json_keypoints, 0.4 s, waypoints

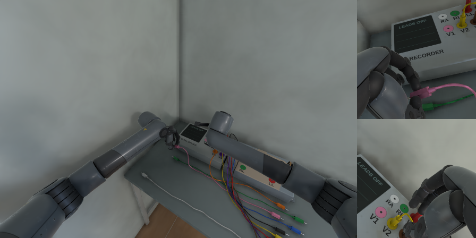R 695 -164 157, 15 -4 -99, 94 -30 16, 23, tips 17 27 124, 25 67 125, 6 67 125, -13 40 65. L 643 35 104, -27 -27 -93, -93 31 18, 0, tips 17 -34 107, 25 -57 109, 6 -45 64, -14 -43 56. Base. Camera 137 3 667, 80 2 -61, 3 -100 0
{"right": {"points": [676.6, -159.1, 275.6, 675.0, -157.4, 153.7, 715.3, -170.1, 160.5], "thumb": [17.1, 27.3, 123.7], "index": [25.3, 66.6, 124.7], "middle": [5.6, 66.7, 124.9], "ring": [-13.1, 39.8, 65.2]}, "left": {"points": [675.5, 67.4, 215.0, 634.0, 38.5, 105.7, 652.9, 32.3, 102.1], "thumb": [17.0, -34.0, 107.3], "index": [24.8, -56.8, 109.4], "middle": [5.6, -44.8, 63.8], "ring": [-13.5, -42.6, 56.3]}, "base": [0.0, 0.0, 0.000]}

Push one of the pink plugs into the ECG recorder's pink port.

{"right": {"points": [605.7, -174.0, 306.2, 626.2, -138.3, 191.4, 665.6, -152.0, 202.3], "thumb": [17.3, 28.0, 123.0], "index": [25.5, 66.3, 124.3], "middle": [5.6, 66.4, 124.9], "ring": [-13.1, 39.9, 66.5]}, "left": {"points": [676.4, 35.8, 224.6, 612.6, -12.4, 134.6, 630.5, -20.3, 128.4], "thumb": [19.2, -42.2, 103.4], "index": [23.8, -47.8, 103.4], "middle": [5.6, -45.0, 64.3], "ring": [-13.5, -42.6, 56.2]}}
